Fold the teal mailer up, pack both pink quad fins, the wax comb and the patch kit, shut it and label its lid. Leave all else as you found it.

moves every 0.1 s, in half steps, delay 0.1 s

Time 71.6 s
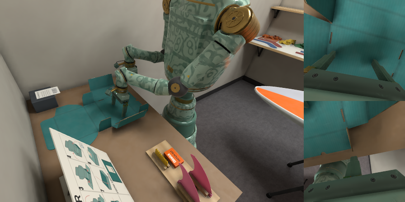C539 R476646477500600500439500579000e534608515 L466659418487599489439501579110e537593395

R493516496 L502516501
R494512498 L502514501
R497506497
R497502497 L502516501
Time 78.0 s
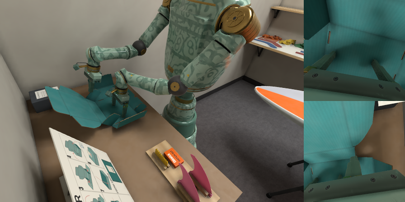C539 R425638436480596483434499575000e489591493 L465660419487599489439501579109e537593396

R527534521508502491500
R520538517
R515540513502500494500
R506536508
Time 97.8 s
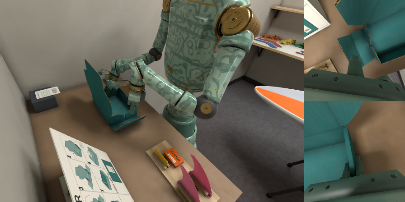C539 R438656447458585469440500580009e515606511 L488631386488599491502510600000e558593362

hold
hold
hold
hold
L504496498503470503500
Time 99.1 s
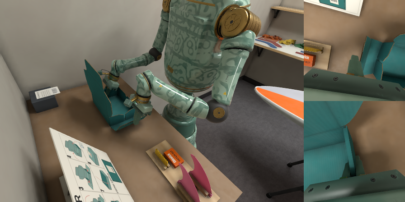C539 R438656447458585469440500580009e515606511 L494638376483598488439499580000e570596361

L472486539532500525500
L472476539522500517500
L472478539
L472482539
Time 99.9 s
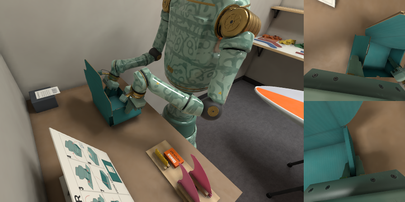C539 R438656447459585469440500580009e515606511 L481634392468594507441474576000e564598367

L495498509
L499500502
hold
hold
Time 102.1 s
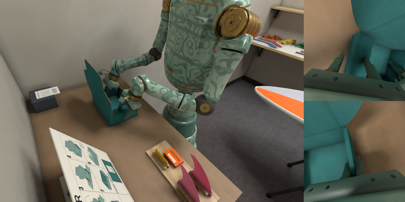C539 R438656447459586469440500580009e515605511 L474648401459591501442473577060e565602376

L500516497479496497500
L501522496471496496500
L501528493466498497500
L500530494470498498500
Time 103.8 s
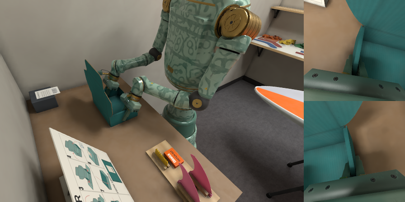C539 R438656447459586469440501580009e515605511 L475656399461587471440499580012e561603385

L500500500500500500500
L500500500500500500490
hold
L500500500500500500497
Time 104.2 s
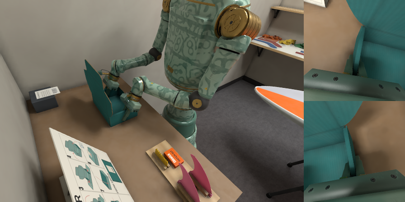C539 R438656447459586469440500580009e515605511 L475656399461587471440500580009e561603385

hold
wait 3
L500500500500500500508
hold
L500500500500498500500
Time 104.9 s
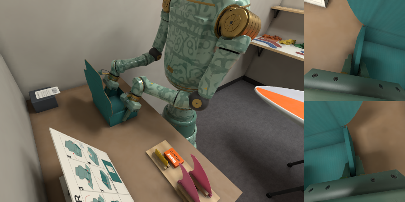C539 R438656447459586469440500580009e515605511 L475656399461587471440500580017e560603385

hold
hold
L500500500500500500490
hold
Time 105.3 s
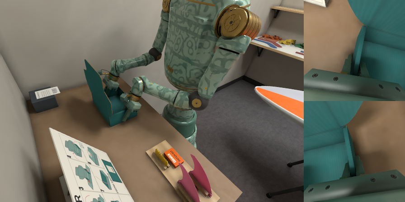C539 R438656447459586469440500580009e515605511 L475657399461587470439500579017e560603385

hold
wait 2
L500500500500500500497
hold
hold
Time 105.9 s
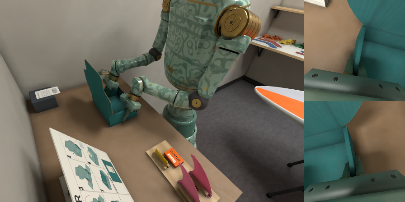C539 R438656447459586469440500580009e515605511 L474657399462587470439501580009e560603385

L498502499499500504503
L498506499496500507500
L497510497495500509500
L497508497495500509500
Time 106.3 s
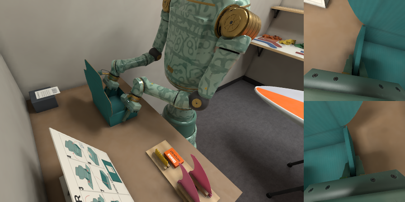C539 R438656447459586469440500580009e515605511 L474657399459586469440500580012e561603385

L497510497495498506500
L498514496495498506500
L500514497495500506500
L500516497496500505503
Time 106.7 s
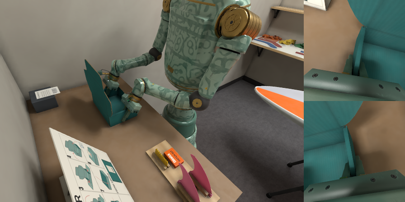C539 R438656447459586469440500580009e515605511 L474657399455583467439499579012e561603385

hold
L500516497496500502494
hold
hold
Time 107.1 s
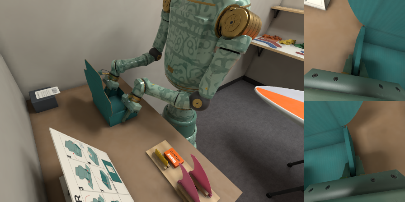C539 R438656447459586469440500580009e515605511 L474657399456583467440499580010e561603385

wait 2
L500520497496498505503
L500526497
hold
L501526496
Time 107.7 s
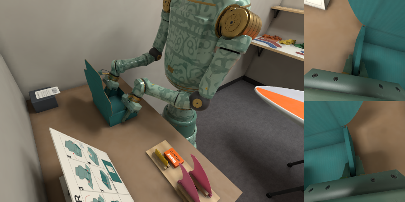C539 R438656447459586469440500580009e515605511 L473658399456584468440499580013e561603385

hold
L500526494
hold
hold
L503508497498498496505
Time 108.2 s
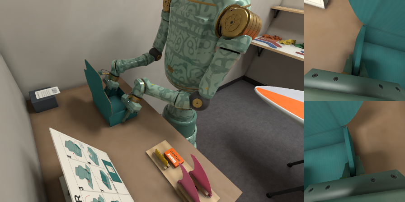C539 R438656447459586469440500580009e515605511 L474658399456584469440498580013e561603385

L508494499505498488500
L503490500502500494500
L500492500
hold
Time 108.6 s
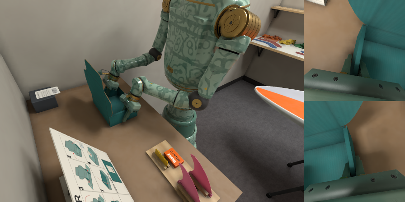C539 R438656447459586469440500580009e515606511 L475657399462588472440500580018e561603386

hold
hold
hold
L501500498500500500490
hold
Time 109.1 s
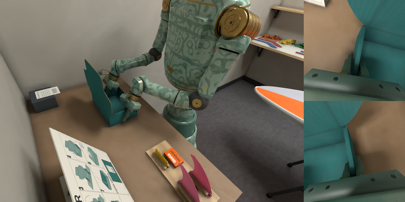C539 R438656447459586469440500580009e515606511 L474657399461587471440500580018e561603386

L500500500
L500500500500498500497
hold
L500500500500500500497
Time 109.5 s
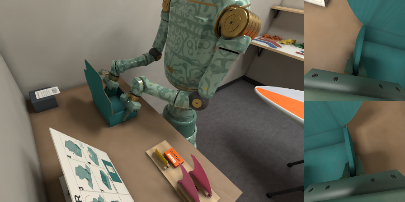C539 R438656447459586469440500580009e515605511 L475657399461588471439500580009e561603386

hold
hold
L498502499499498504503
L498506499496500507500
L497510497495500509500
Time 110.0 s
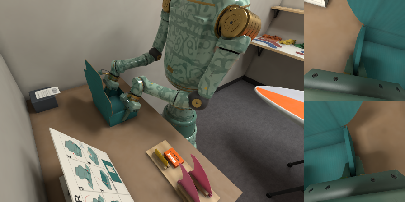C539 R438656447459586469440500580009e515605511 L474657399461587470439500579012e561603386

L497508497495500509500
L497510497493500508500
L498514499493500508500
L500516497496500505503
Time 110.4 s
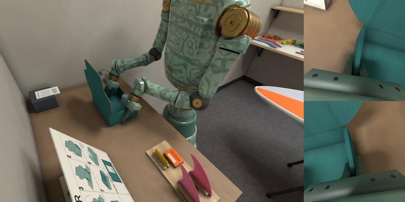C539 R438656447459586469440500580009e515605511 L474657399456584467440500580012e561603385

hold
hold
L500516497495498503494
hold
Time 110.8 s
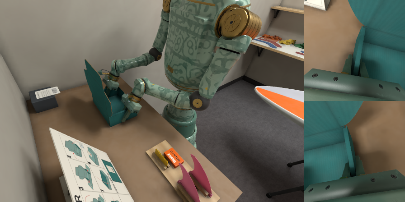C539 R438656447459586469440500580009e515605511 L473657399456583467440499580015e561603385

hold
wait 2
L500520497496498505503
L500526497e497498495
hold
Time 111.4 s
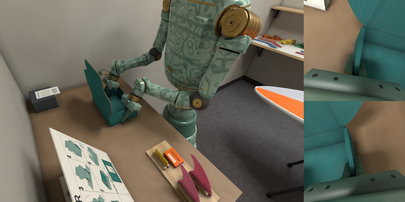C539 R438656447459586469440500580009e515605511 L473657399455583467440499580013e561603385

L501526496
L501526496
hold
hold
R498502499500500500500 L498500499500500500500
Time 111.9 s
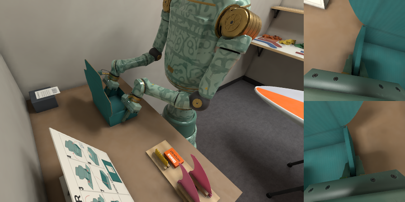C539 R438656447459586469440500580009e515605511 L473658399456584468440498580013e561603384

hold
hold
L498504499
hold
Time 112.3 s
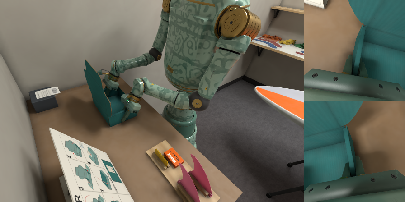C539 R438656447459586469441500580009e515606511 L473657399457585469440498580013e561603384

L500504500499500502505
L503502500500498497500
L508498499502498491500
L507496501502498491500
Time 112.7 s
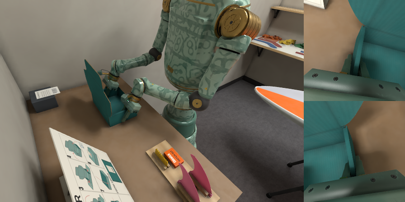C539 R438656447459586469441500580009e515606511 L473657399457585469439498580018e561603385

hold
L502500501
hold
hold
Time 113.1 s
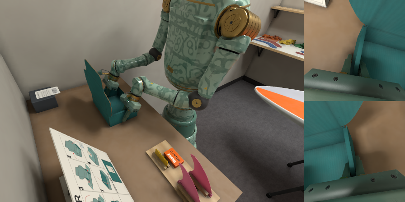C539 R438656447459586469440500580009e515606511 L474657399461587470439500579018e560603386

L500500500500500500489
hold
hold
hold
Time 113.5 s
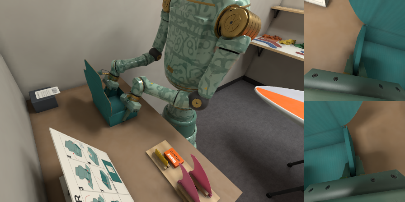C539 R438656447459586469440500580009e515606511 L475657399461587470439500579009e561603386

L501498498500500500497
hold
hold
L498502499497498503503
L497506497496498507500
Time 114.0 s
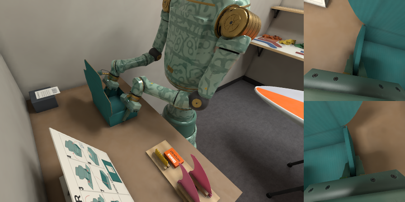C539 R438656447459586469440500580009e515606511 L475657399461587470439500580009e561603385

L497508497495500509497
L497508497493500508500
L497512497493500508500
L497514497495500509500
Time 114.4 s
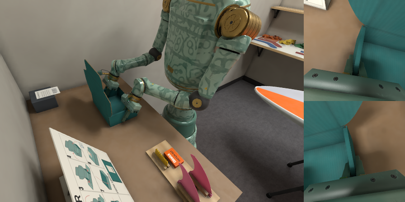C539 R438656447459586469440500580009e515605511 L474657399457584466439500579010e561603385

L500516497
hold
hold
hold
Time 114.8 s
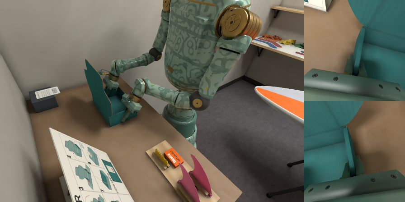C539 R438656447459586469441500580009e515605511 L473657398455582466439500579010e561603385

hold
R498500499500500500500
hold
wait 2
R497500500500500500510 L500508497500500497500
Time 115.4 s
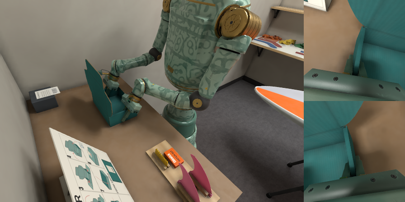C539 R438656447459586469441500580009e515605511 L473657398455583466439500579010e561603385

R498500499500500500504 L498500496504500493503
R498502493 L493498486503502497500
R499502483500502500500 L491498479502504501500
R499502470499506502500 L489498467502504501500
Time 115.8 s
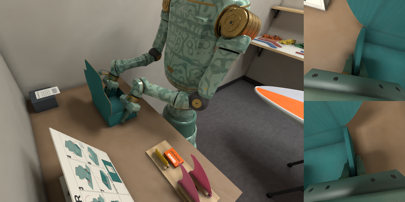C539 R438656446459586470441500581013e514606510 L473657397458585469440500580013e560603384

R500500460500508503500 L485498453500506500500
R499502452502508501500 L483500440499508502500
R497502442500510500500 L481500431499510502500
R498500435499512502500 L479498424498512499500
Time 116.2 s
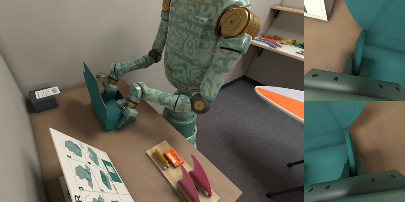C539 R437656437457586472446500584013e514605502 L470657386456585471445499583013e560601377

R498500435499512502500 L479500424498512499500e489472446
R500500457 L485500450
R500500479499504502500 L493498478500502500500
L498498493
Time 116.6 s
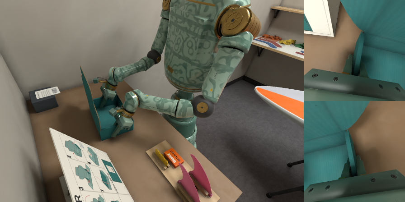C539 R437657426455586475452500588013e512602491 L466657372455585474450500587013e558596367

hold
hold
hold
R500500500
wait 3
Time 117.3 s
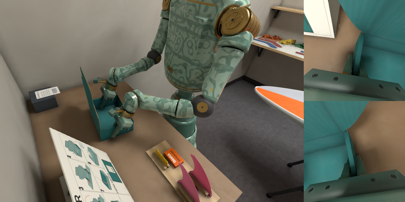C539 R437656425455586475452500588013e513602490 L466657372455585474450500587013e558595367

R500500500500500500521 L502500501500500500521
R500500500500498500500
hold
R502500501
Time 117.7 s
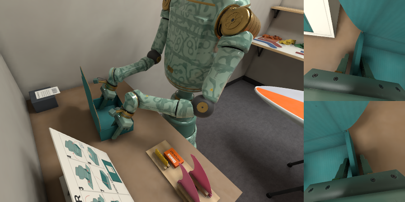C539 R437656425455586475452500588034e512602490 L466657372455585474450500587034e558596367

L502498501
R503500503 L504498501
R503500503500498500500
R503500503 L503498503
R503500503 L505498504
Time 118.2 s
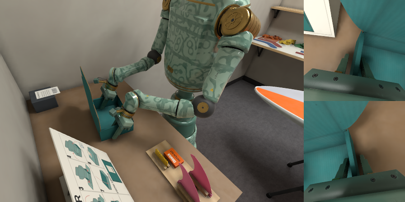C539 R438656426455586475451500587034e513602491 L467657372455585474450500587034e559596367

R504500501 L506500502
R506500502 L506500502
R506500502 L506500502
R505498504 L509498502
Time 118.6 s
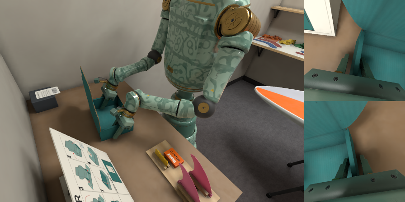C539 R439656426456586475451500587034e513602491 L467657373455585474450500587034e560596367

R506498502 L509498502
R506498502500498500500 L507498504
R507498504 L507498504
R507496504 L509498505
